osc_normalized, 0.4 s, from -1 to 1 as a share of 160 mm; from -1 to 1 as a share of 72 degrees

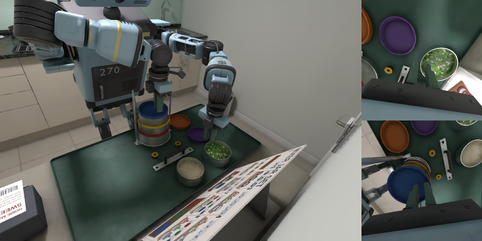R 448 7 187, -1 0 -100, 99 -10 -1, 14. L 606 157 79, 0 1 -100, 98 19 1, 18. Base. Camera 953 -312 572, -60 53 -59, 61 79 9

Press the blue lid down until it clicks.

[-0.198, -0.008, -0.034, -0.002, -0.003, -0.136, 1.00, 0.000, 0.000, 0.000, 0.000, 0.000, 0.000, 0.67, 0.000, 0.000, 0.000]
